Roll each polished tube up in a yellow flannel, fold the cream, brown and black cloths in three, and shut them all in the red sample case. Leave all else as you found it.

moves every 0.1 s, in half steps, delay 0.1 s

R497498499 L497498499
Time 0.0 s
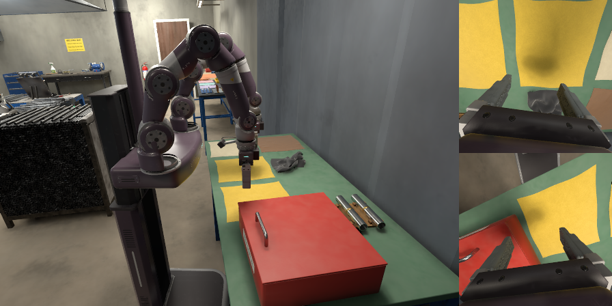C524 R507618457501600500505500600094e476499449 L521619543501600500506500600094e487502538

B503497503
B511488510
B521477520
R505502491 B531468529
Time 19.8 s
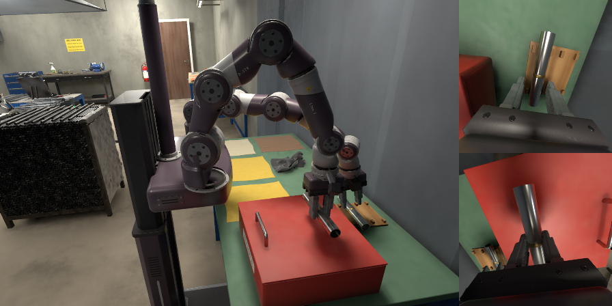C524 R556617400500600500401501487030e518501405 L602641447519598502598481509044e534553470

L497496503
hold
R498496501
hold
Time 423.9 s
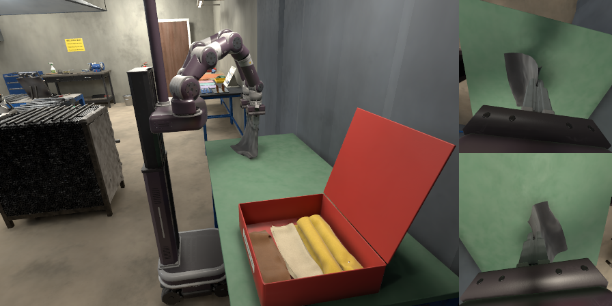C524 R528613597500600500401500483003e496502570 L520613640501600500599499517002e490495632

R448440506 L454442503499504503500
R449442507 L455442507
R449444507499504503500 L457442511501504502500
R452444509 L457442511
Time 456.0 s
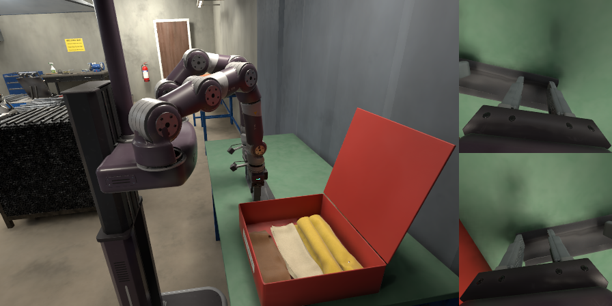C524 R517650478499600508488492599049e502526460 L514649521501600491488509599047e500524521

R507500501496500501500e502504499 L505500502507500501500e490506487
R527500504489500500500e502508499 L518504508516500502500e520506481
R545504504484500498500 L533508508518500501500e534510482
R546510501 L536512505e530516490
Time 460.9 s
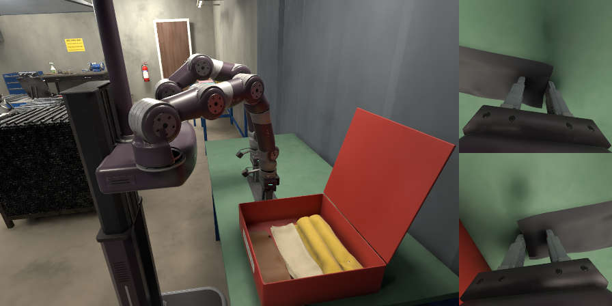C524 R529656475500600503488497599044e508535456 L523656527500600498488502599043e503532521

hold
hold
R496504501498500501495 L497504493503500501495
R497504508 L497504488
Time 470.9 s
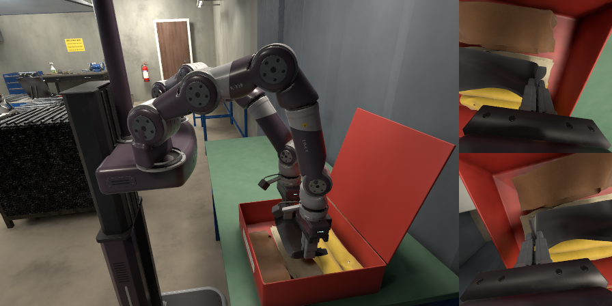C524 R544636380500600500488500599008e518512387 L539636424500600501488499599007e496531453

R499544503 L496546506
R496532501 L495534504
R497526499 L495528504
R497526499 L498524505
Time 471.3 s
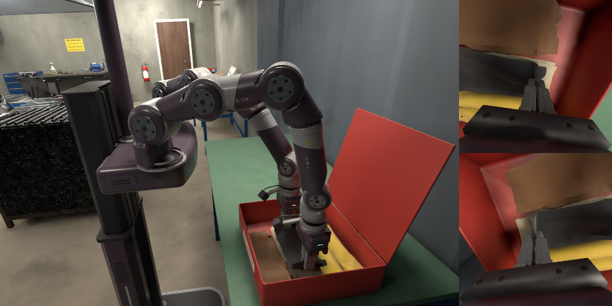C524 R544645380500600500487500599008e521521387 L538645425500600501488499599007e497539453

R498522501 L497520503
R499514503 L498516501
R499510503 L498512501
R497510503 L498510501
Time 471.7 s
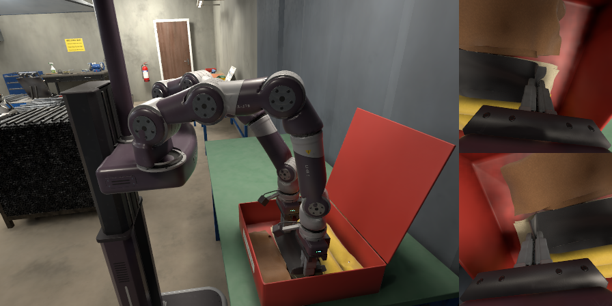C524 R544650380500600500487500599008e522526387 L539650425500600501488499599007e498544453

R496506501 L498506501
hold
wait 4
L496498501
hold
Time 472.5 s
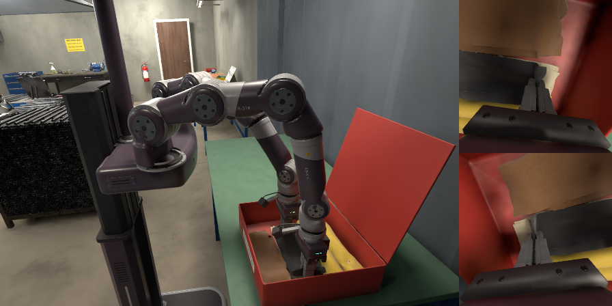C524 R544651380500600500487500599008e522528387 L538651425500600501488499599007e498545453

hold
hold
R498498501500500500540 L497498503500500500540
R499498496500500500540 L497498508500500500540
R500498494500502500536 L497496510500500500534
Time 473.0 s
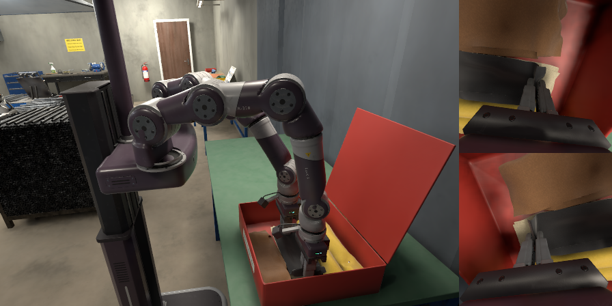C524 R544651380500600500487500599022e522528386 L538651425500600501488499599024e498545453

R500498494 L497496508
R499496496 L497496508
R499496496 L497498510
R500496496 L497498510
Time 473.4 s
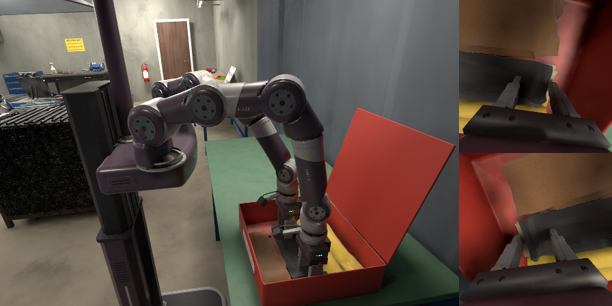C524 R544651379500600500488500599058e522528385 L538651426500600501488499599058e498544453

R500498496 L495498509
hold
hold
hold
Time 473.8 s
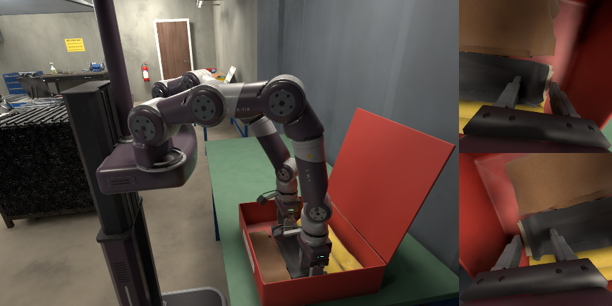C524 R545651378500600500488500599058e522528385 L538651427500600501488499599058e498543454

R501482504506500500482 L504482500493500499482
R506470510511500500500 L509470494488500498500
R503476525 L509476479491500499500
R495490536503500501500 L504492466
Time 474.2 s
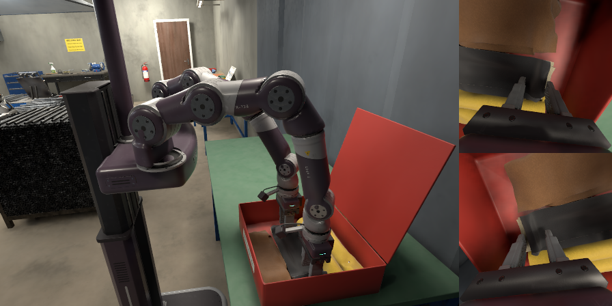C524 R546648379500600504488496599040e521526384 L539647426501600496488504599040e498540455

R494496528 L500498474
R496498512
hold
hold
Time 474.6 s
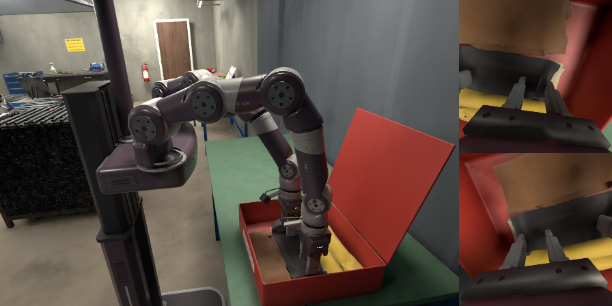C524 R545647383499600505488495599040e522524387 L540647422500600496488504599040e498542453

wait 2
R498504501 L499504503
R498508501 L499508503
R498510501 L497512503
R498510501 L497510503
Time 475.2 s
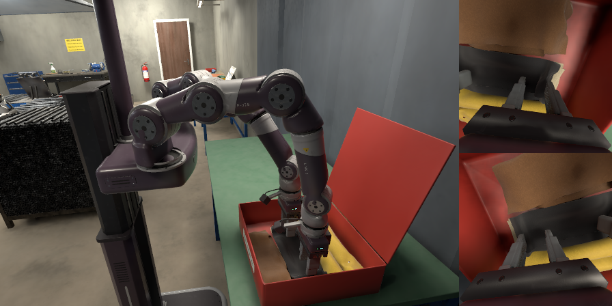C524 R545648383499600505488495599040e522526387 L540648422500600496488504599040e498543453

R497508499 L496510506
R498506494 L497506508
R498506494 L497508508
R498508494 L499508507
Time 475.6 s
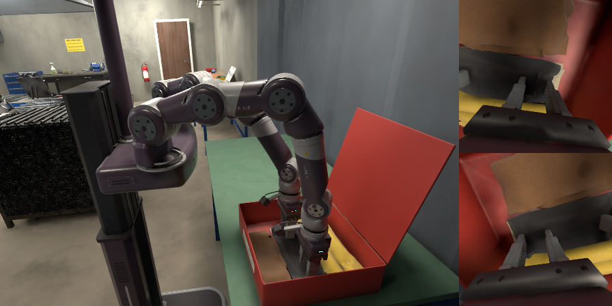C524 R545650383499600505488495599040e522528386 L540650423500600496488504599040e498545454

R500506494 L497504510
R501502491 L496502512
R499500492 L498500512
R498500494 L496500510
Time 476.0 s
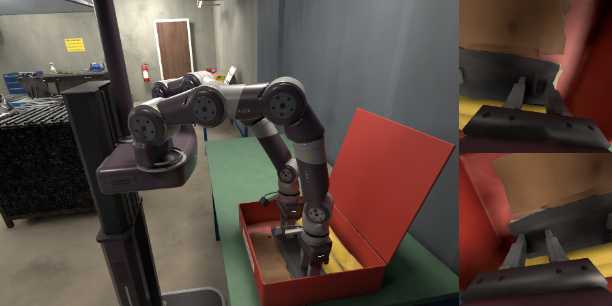C524 R546652381499600505488495599040e522529385 L540652424500600495488505599040e498545454

R499500496 L497500508
hold
hold
hold
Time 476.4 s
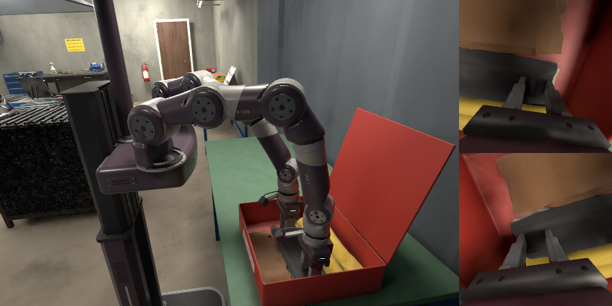C524 R546652380499600505488495599040e522530384 L540652426500600495488505599040e499545455

R498486501497500499500 L497488503502500499500
R497476499495500498500 L498478505506500500500
R499472498493498499500 L498472505507500501500
R497470497494498500500 L495468504507500501500
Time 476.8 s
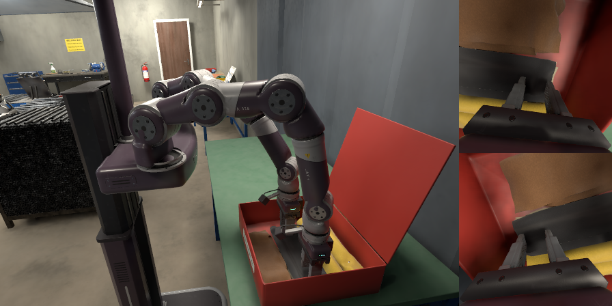C524 R546649379500600502488498599040e522527385 L539650426500600498488502599040e498543455

R486460497496500500500 L486460503
R473450498 L475452501
R467446498 L469446497
R467448498 L469448497
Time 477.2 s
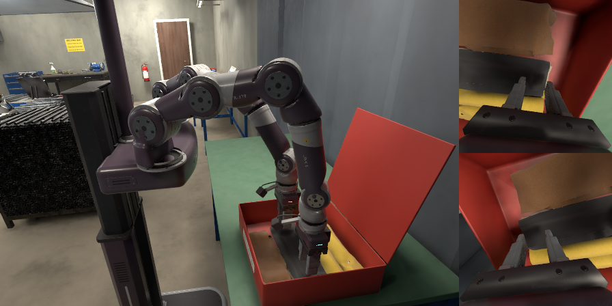C524 R543641378501600500488500599040e520519385 L536641426500600500488500599040e497535454

R480466499 L482464499
hold
L499498503
hold
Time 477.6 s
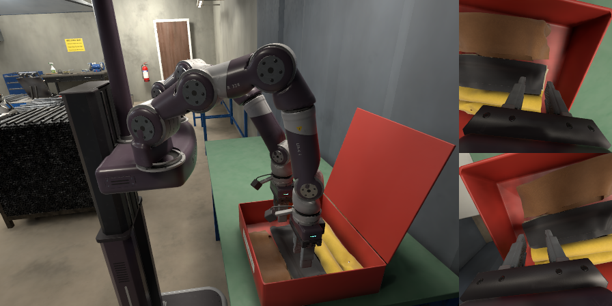C524 R539636378500600500488500599040e517512385 L533635426500600501488499599040e495528453

L494500500
L471500488499500503500
L447502476498500505500
L436502469496500506500
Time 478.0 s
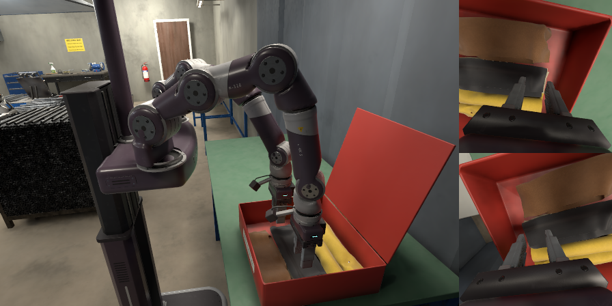C524 R539636378500600500488500599040e517512385 L530636424498600500488500599040e494527453

L439504471496500506500
R498498501 L447510476497500508500
L460514481497500508500
L466518485496500506500
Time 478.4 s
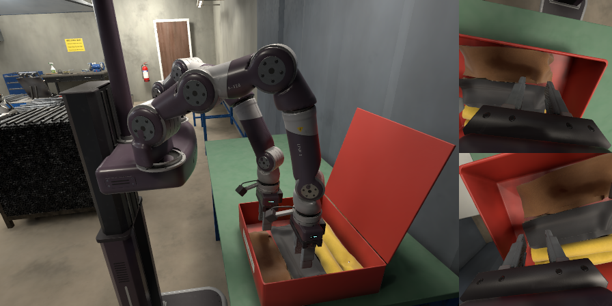C524 R539636378500600500488500599040e517513385 L518638418494600498488501599040e490526449

L466518485496500506500
L464518484494500507500
L466518485
L477520492497500503500
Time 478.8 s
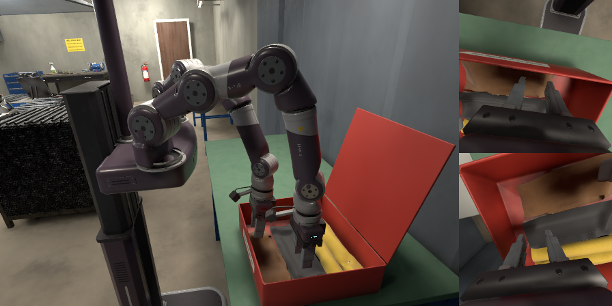C524 R539636378500600500488500599040e517513385 L512642414490599495488504599040e488529446

L490522497
L496524501
L497524503
L496520506
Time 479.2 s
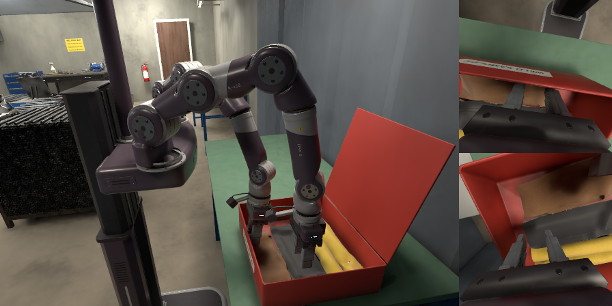C524 R539636378500600500488500599040e517513385 L510647413488599494488504599040e488533445

L496514506
L497510508
L497510510
L498508512
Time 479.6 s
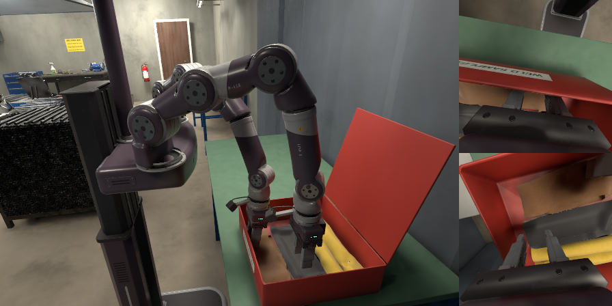C524 R539636378500600500488500599040e517513385 L510651414488599494488504599040e488536445

L496506512
L496504512
L496504512
L496504512
